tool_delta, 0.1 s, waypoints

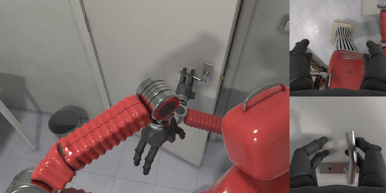R 148 939 862, 30 0 95, 0 -100 0, 45, tips 18 -31 147, 18 30 146, -18 26 146, -18 -30 146. L -2 678 345, 0 100 0, 71 0 70, 126, tips 18 74 147, 18 -74 147, -18 -74 147, -18 74 147. Camera 1931, -5 78 62, 100 7 0

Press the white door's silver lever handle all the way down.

R499505499499503500501i500500500m500504500r500499500 L500500500
